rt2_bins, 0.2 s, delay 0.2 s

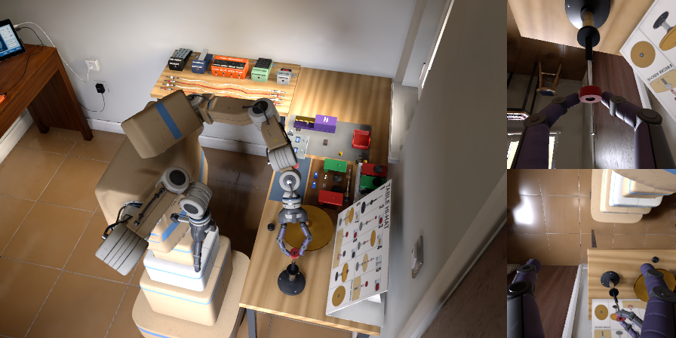R 247 -245 333, 0 0 -100, 0 100 0, 126, tips 0 -74 146, 0 74 147. L 498 -133 217, 23 -62 -75, 94 34 0, 25, tips 0 20 146, 0 -22 147. Base. Camera 572 -845 1467, -18 62 -76, 97 25 -2

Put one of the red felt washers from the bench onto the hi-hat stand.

0 128 128 128 128 128 128 0 128 128 128 128 128 128 128 128 113 128 128 128 235 128 128 128 128 128 128 128 128 128
